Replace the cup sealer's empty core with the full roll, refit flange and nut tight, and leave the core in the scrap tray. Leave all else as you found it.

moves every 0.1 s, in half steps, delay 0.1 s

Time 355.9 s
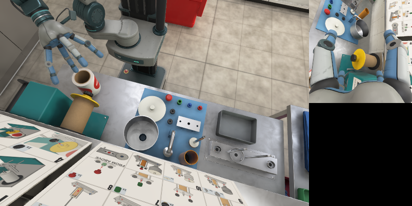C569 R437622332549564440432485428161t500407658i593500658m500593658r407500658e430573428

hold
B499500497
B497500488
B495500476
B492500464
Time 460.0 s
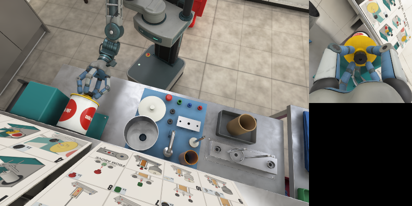C569 R436653320473500404406479526052t500465658i536500658m500535657r464500657e464602431

R500500500528500603500
R501500499528500603500
R500500500528500603500
R500498500528502603500
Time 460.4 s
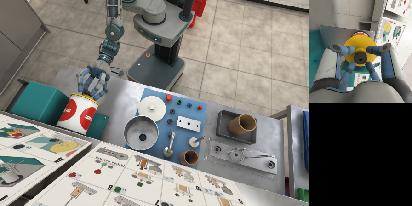C569 R436653320473500404440422517052t500465658i536500658m500535657r464500657e464600428

R499500499528502603500
R500500497528500603500e499492484
R500500500528500603500
R499498501528502603500
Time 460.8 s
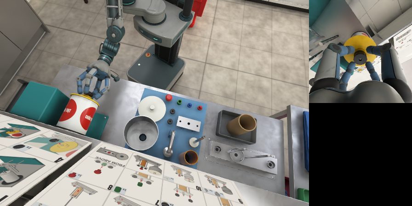C569 R436653319473500404519402495052t500465658i536500658m500535657r464500657e464598425

R500498500528502603500
R499500499528500603500
R499500499528500603500
R499500499528502603500
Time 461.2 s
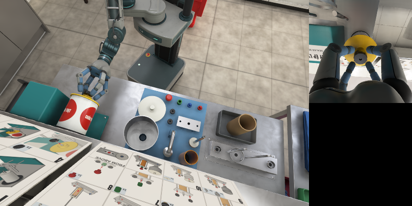C569 R437653320473500404575437480052t500465658i536500658m500535657r464500657e464595420

R501500499528502603500
R500500500528502603500
R499500499528500603500e509496478
R499500499528500603500
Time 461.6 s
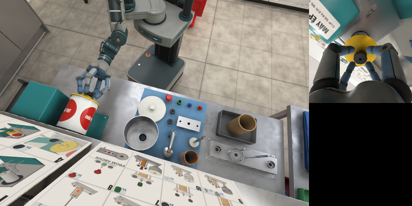C569 R437653320473500404594520474052t500465658i536500658m500535657r464500657e466593414

R497498500528502603500
R499498499525502594500
R499498499515500560500
R499500499505500523500
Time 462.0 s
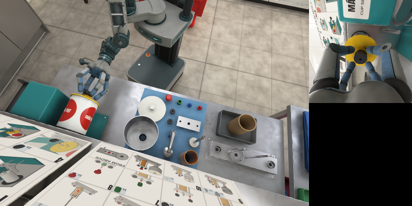C569 R437653320473500404558580484052t500465658i536500658m500535657r464500657e468593408

hold
hold
hold
Rt500512500i488500500m500489500r511500500
hold
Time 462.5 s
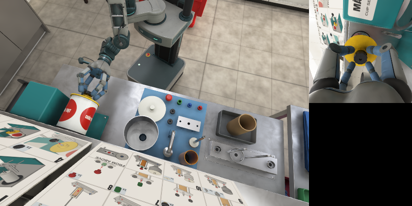C569 R437653319473500404555582484052t500465658i536500658m500535657r464500657e468593407

Rt500508500i489500500m500489500r511500500
Rt500507497i489500495m500490496r510500496
R500500500t500518490i473500485m500475486r525500486
Rt500526484i462500474m500463475r537500475
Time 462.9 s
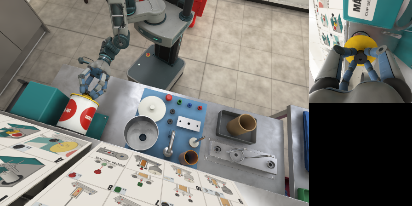C569 R437653320473500404555582484035t500473658i527500658m500527658r473500658e468593407

R500500500496500487500
R500500503491500464500t500528483i459500470m500460472r540500472
R500500503482500437500t500529483i458500469m500459471r541500471
R500500503474500411500m500459470r541500470
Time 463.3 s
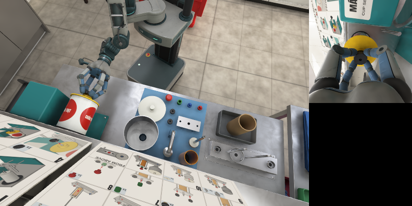C569 R436653319473500404560578483032t500475656i525500657m500525656r475500656e468593408

R500500503471500396500
R500500503471498390500
R500500503470498389500
R500500503470500389500
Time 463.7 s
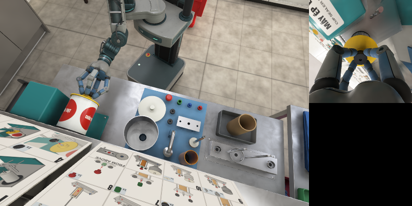C569 R436653319473499404596512473032t500475656i525500657m500525656r475500656e466594414

R500500503471500390500
R500500503471498390500
R500500503470498389500
R500500503470500389500
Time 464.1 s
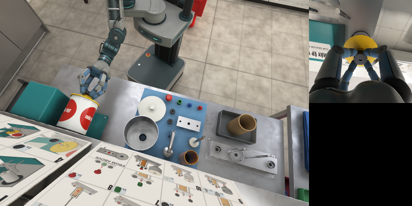C569 R436653319473499404573435480032t500475656i525500657m500525656r475500656e464596420

R500500503471500390500
R500500503471500390500
R500500503470498389500
R500500503470498389500
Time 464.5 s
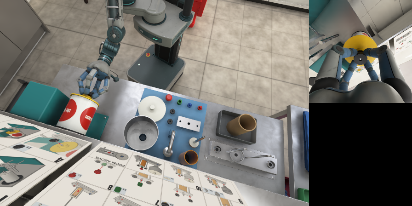C569 R436653319473500404513401497032t500475656i525500657m500525656r475500656e464598425

R500500503470500389500e500514530
R500500503471500390500
R500500503470500389500
R500500503470498389500
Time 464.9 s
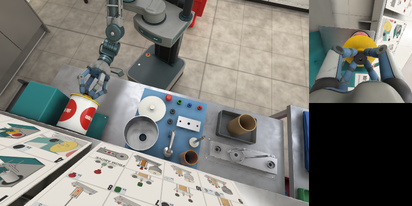C569 R436653319472500404431430520032t500475656i525500657m500525656r475500656e464601429

R500500503468498390500
R500500503469500392500
R500500503471500390500
R500500503470500389500t500528483i457499468r541499470
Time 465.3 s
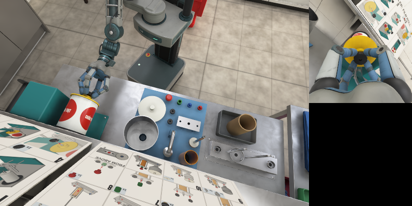C569 R436653319473499404404496527032t500475656i525500657m500525656r475500656e465604432

R500500503470500389500
R500500503468500390500
R500500503473500407500
R500500503484500439500
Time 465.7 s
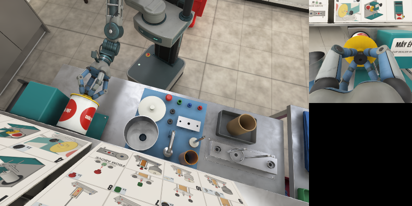C569 R436653319473500404440578517032t500475656i525500657m500525656r475500656e465606435

R500500503492500469500
R500500503496500487500
Rt500528484i458499468m501459469r541499470
Ri457499468r541499470
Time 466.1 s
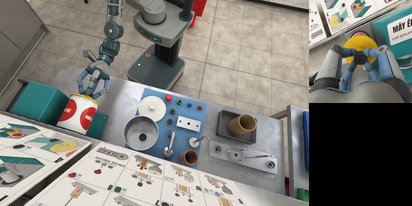C569 R436653319473500404466593510032t500475656i525500657m500525656r475500656e466607435

Ri457499468r541499470
Rt500522489i466499478m501467479r533499479
Rt500508497i487500495m500488495r512500495
Rt500499500i501500500m500501500r499500500
Rt500497500i503500500m500503500r497500500
Rt500495500i505500500m500504500r495500500
Rt500492500i508500500m500507500r492500500
Rm500507500
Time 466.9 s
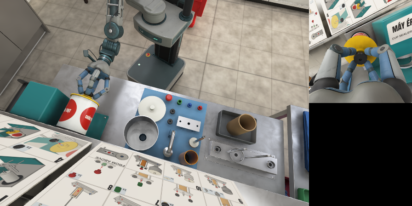C569 R436653319473500404466594510041t500470657i530500657m500529657r470500657e466607436

Rt500496501
R500500500501500504500m500502501
R500500500506500524500e501504504
R500500500513500549500
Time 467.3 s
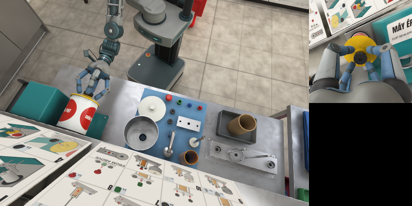C569 R436653319473500404463592511052t500464658i536500658m500535657r464500657e466607436

R500500500520500574500
R500498500527500593500
R501500499529500601500
R500498500528500603500
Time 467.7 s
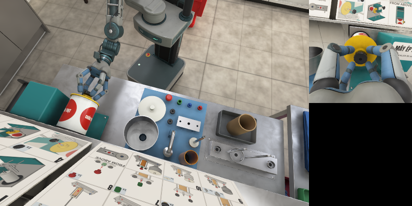C569 R436653319473500404420555523052t500464658i536500658m500535658r464500657e465606435

R500500500528500603500
R500500500528500603500
R500500500528500603500
R499500499528500603500
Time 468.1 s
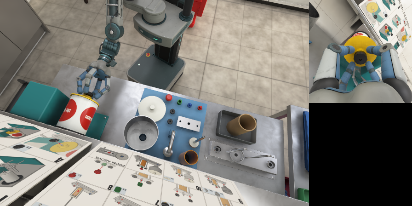C569 R436653319473500404406480527052t500464658i536500658m500535658r464500657e465603432

R499498499528500603500
R500500500528500603500e498490489
R500500500528500603500
R500500500528502603500
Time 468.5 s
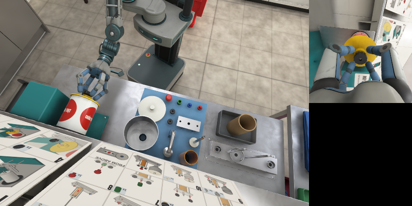C569 R436653319473500404446417515052t500464658i536500658m500535658r464500657e464600429

R501500499528502603500
R501500499528500603500
R500498500528500603500
R497500500528502603500e499490484
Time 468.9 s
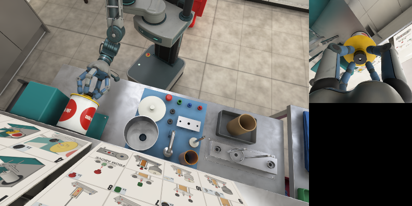C569 R437653319473499404509400498052t500464658i536500658m500535658r464500657e464598425

R499500499528502603500
R500500500528502603500
R501500499528500603500
R500498500528500603500
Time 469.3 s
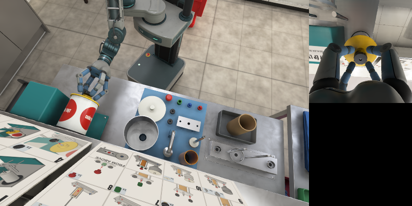C569 R437653319473500404580444478052t500464658i536500658m500535658r464500657e465596420

R497500500528502603500
R499500499528502603500e508496476
R499500499528502603500
R499498499528500603500
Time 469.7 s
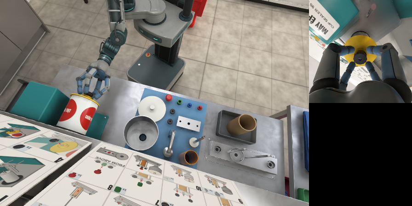C569 R437654319473500404596509473052t500464658i536500658m500535658r464500657e466594415

R499500499528500603500
R500500497527502596500
R499498499516502561500
hold
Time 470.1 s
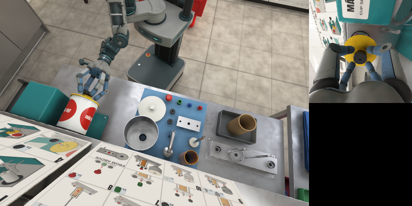C569 R437654319473500404559579484052t500464658i536500658m500535658r464500657e468593408

hold
R499500501499500499500
hold
hold
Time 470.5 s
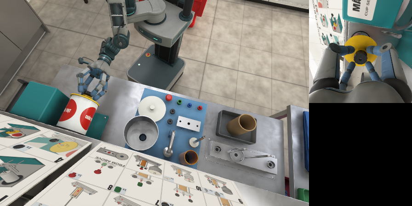C569 R436653319473500404556582484052t500464658i536500658m500535658r464500657e468593407

Rt500512500i488500500m500487500r511500501
hold
Rt500508500i489500500m500494500r511500501
Rt500500499i498500499m500499499r506500499
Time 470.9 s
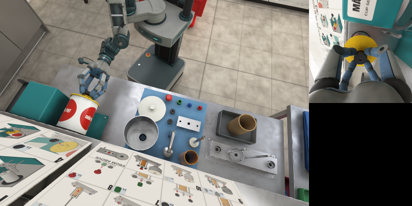C569 R436653319473500404556582484036t500473658i527500658m500527659r472500658e468593407

Rt500508496i490500495m500487494r510500495
Rt500519491i474500486m500471485r526500486
Rt500528486i461500476m500460475r538500476
Rt500531481i456500469m500455468r543500469
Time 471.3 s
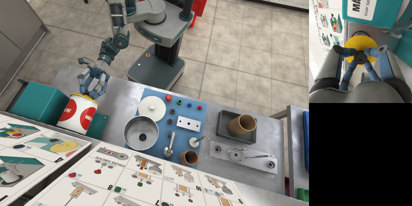C569 R436653319473500404556581484033t500474657i526500657m500526658r474500658e468593407

R500500500498500489500m500455468r543500469
R500500500490500466500t500530482i457500470m500456469r542500470e492502518
R501500501482500437500t500530482i456500469m500455467r543500469
R501500501476500410500t500531481i455500467m500454466r544500467
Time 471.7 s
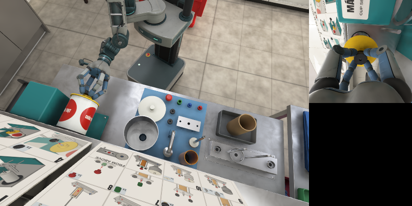C569 R436653319473499404568570480032t500475657i525500657m500525657r475500657e467593409

R500500500472500394500
R499500501469500392500
R500500503469500392500
R501500501471500390500
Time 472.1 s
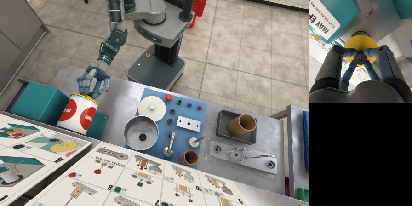C569 R436653319473500404596500473032t500475657i525500657m500525657r475500657e466594415

R501500501471498390500
R501500501469498392500
R501500501469500392500e498512530
R501500501471500390500
